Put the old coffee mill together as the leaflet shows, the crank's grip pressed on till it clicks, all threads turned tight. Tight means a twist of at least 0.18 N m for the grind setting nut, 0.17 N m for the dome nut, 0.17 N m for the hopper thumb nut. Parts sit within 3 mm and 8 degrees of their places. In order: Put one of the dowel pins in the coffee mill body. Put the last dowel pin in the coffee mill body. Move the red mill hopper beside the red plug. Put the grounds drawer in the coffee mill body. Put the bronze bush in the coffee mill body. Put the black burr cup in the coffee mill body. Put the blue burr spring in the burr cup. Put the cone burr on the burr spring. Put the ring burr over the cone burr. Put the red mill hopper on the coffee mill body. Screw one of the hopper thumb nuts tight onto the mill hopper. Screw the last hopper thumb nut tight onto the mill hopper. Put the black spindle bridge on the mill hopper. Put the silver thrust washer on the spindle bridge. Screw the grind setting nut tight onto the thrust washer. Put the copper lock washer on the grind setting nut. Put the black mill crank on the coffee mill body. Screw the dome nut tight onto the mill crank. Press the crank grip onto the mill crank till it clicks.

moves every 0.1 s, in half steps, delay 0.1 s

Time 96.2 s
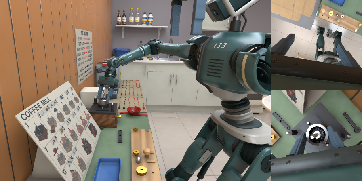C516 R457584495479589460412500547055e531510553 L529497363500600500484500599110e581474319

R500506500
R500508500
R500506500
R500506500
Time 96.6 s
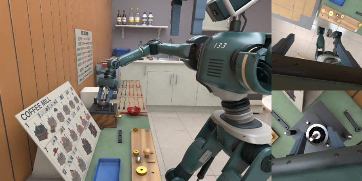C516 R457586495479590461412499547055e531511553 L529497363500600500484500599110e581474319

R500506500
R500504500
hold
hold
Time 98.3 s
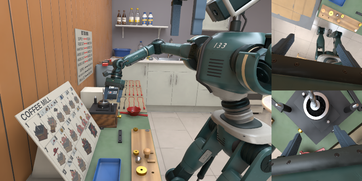C516 R472590512486596477413499549089e542511561 L529497363500600500484500599110e581474319

R587530553522504486500
R588528546522504484507
R586528536520504485500
R579528528517502489500e538520519
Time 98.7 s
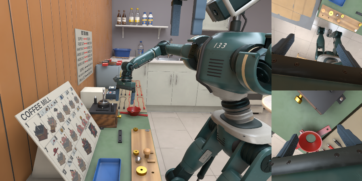C516 R493597524496600495415499552103e552513567 L529497363500600500484500599110e581474319

R553528519512502493500e522516510
R530524509507500495500e506508504
R512514504503500497500e498502501
Re498500501
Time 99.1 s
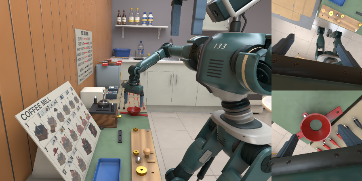C516 R501602527500600501415499552103e555515568 L529497363500600500484500599110e581475320

R500500500
hold
R500502500
R502514499
R502526499
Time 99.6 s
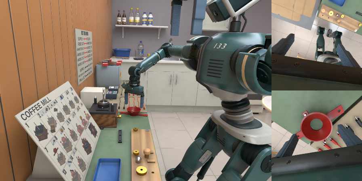C516 R501602527500600501415499553103e555516568 L529497363500600500484500599110e581474320

R500532500
R500530500
R500524500
R500516500498500501500
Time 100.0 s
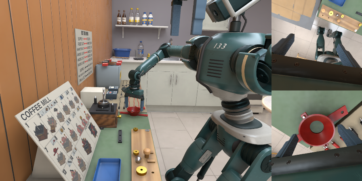C516 R501609527500600501415500553103e552516567 L529497363500600500484500599110e581474320

hold
hold
hold
R499500498500500500460
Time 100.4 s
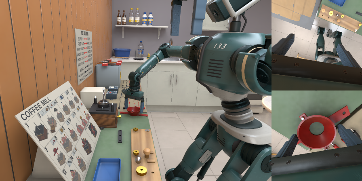C516 R501610527500600500415500552103e552516567 L529497363500600500484500599110e581474320

R500500500500500500460
R500500500500500500460
R500500500500500500460
R500500500500500500490
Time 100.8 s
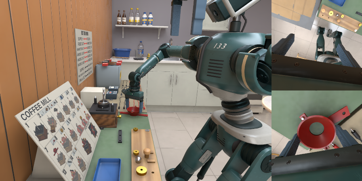C516 R501610527500600500415500552090e552516567 L529497363500600500484500599110e581474320

R500500500500500500490
R497488497500502500490
R491466493500504500500
R476440484500508500500
R461420473500512500500
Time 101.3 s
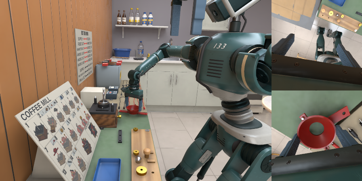C516 R499604525501600500417500556090e552516567 L529497363500600500484500599110e581474320

R449414465500516500500
R446414464500518500500
R449414465500518500500
R448414463501520502500
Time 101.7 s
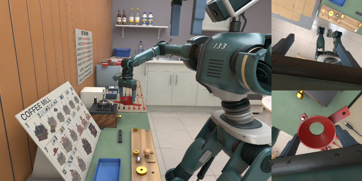C516 R487585517501600500425500566090e545511563 L529497363500600500484500599110e581474320

R445416462501520502500
R445418462500518500500
R445418462500518500500
R445420462500520500500
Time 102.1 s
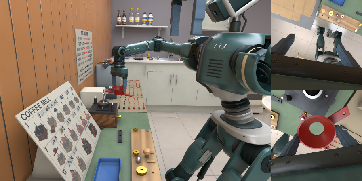C516 R475567509501600501436500577090e535505555 L529497363500600500484500599110e581474320

R443428463501520502500e454462452
R440434460501520502500
R445452462501518502500
R454476467500516500500
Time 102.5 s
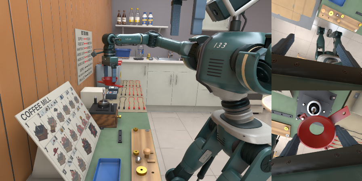C516 R462554499500600501449499586090e525498544 L529497363500600500484500599110e581474319

R467508477500512500500
R479538485501508502500
R489562494
R495576498500502500500
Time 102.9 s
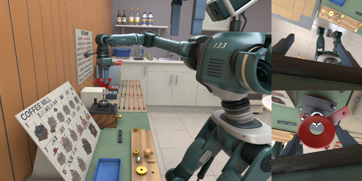C516 R458564496500600501454499589090e520501539 L529497363500600500484500599110e581474319

R500570500
R500550500
R503528501
R502510499
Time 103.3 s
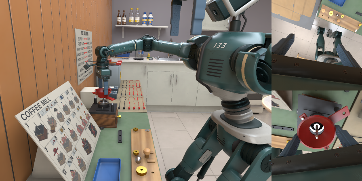C516 R458574496500600501454499589090e519506539 L529497363500600500484500599110e581474319

hold
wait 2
R500498500
R500504500
R500508500
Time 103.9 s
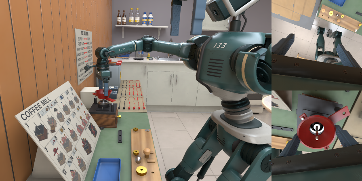C516 R458575496500600501454499589090e519506539 L529497363500600500484500599110e581474319

R501508502
R501508502
R502508499
R502508499
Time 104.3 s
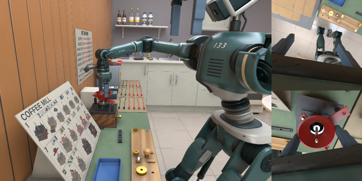C516 R458577497500600501454499589090e519507539 L529497363500600500484500599110e581474319

R500508500
R500508500
R500506500
R500504500
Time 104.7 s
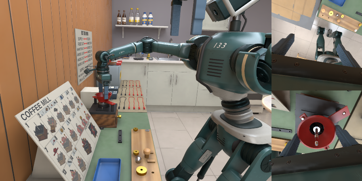C516 R458579497500600501454499589090e519508538 L529497363500600500484500599110e581474319

hold
hold
R500502500500500500511
hold
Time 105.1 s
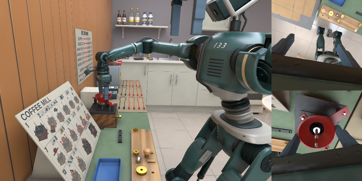C516 R458580497500600501454500589098e519508538 L529497363500600500484500599110e581474319

R502500499
hold
R500496500
R500476500e502482499
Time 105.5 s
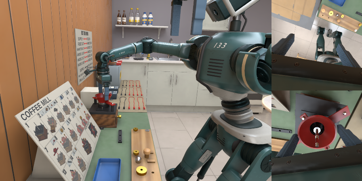C516 R458579496500600501454499589101e519508538 L529497363500600500484500599110e581474319

R499452498
R505436491500496500497
R512434482500490500500
R518448466500482500494
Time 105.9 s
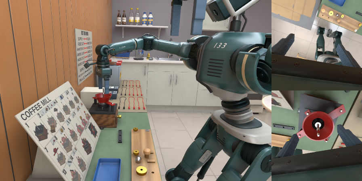C516 R459567494500600501451499587098e520502539 L529497363500600500484500599110e581474319

R525468451500474500491
R533488439500470500500
R536502435500468500494
R537514433500466500500
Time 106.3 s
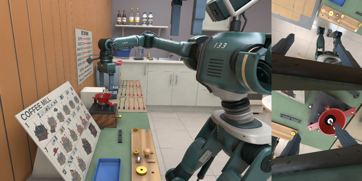C516 R466563482500600501433499575083e519500536 L529497363500600500484500599110e581474319

R536522431499464498495
R537526433499464498500e484500472
R539530432500466500494
R539534432498466501500
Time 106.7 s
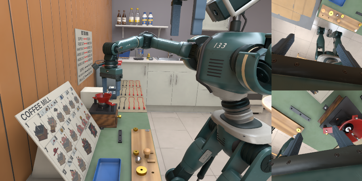C516 R474569467500600501416499554072e515501530 L529497363500600500484500599110e581474319

R537536433497466499494
R535538433500466500500
R536540431500466500494
R539540432500466500500
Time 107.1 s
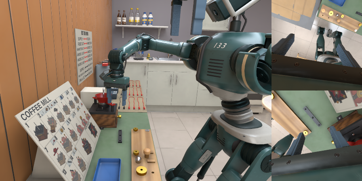C516 R484578450500600500404500527060e510505521 L529497363500600500484500599110e581474319

R537538433500466500495
R537540433500466500500
R537538433500466500494
R537540433498464501500e488520440
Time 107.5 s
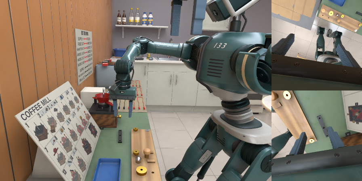C516 R491586437500600501400500504049e507509508 L529497363500600500484500599110e581474319

R537540433498464501494e491518437
R537538433500466500500
R536538431500466500495
R534538436500468500500
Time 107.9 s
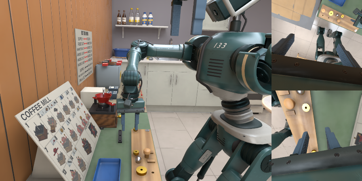C516 R501595421500600500403500475038e505514494 L529497363500600500484500599110e581474319

R531538444500472500500
R522534460498480501500
R512528478498488501500
R505516491
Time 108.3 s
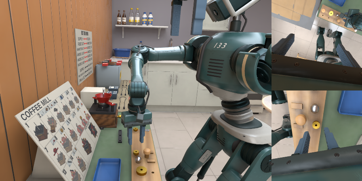C516 R505602413500600500407500462038e506519484 L529497363500600500484500599110e581474319

hold
hold
R500514500
R500528500
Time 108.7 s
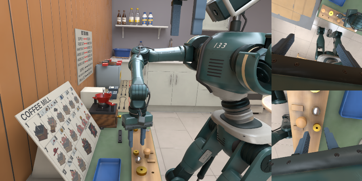C516 R505605413500600500408500462038e506521484 L529497363500600500484500599110e581474319

R500534500
R500532500
R500526500
R500518500
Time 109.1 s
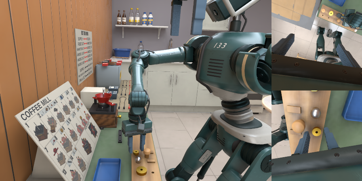C516 R505610413500600500408500462038e507525483 L529497363500600500484500599110e581474319

hold
hold
R500500500500500500462
hold
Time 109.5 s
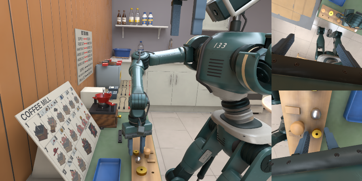C516 R505611413500600500408500462034e507525482 L529497363500600500484500599110e581474319

hold
hold
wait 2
R498498501
R497484508500496500500
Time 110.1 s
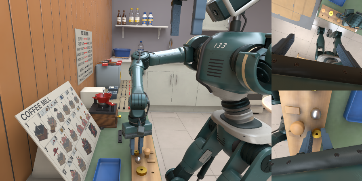C516 R505611413500600500408500462022e507525483 L529497363500600500484500599110e581474319

R491470519500490500500
R480462541499480498500
R470462562501472497500
R463462574500466500500
